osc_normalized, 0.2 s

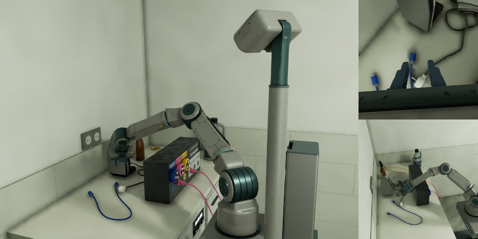R 724 -286 147, 39 -48 -79, -78 -62 -1, 36. Base. Camera -157 1057 698, 37 -91 -20, -93 -38 -2

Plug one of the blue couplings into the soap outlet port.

[0.121, -0.013, -0.251, -0.011, 0.003, -0.217, 0.35, 0.000, 0.000, 0.000]
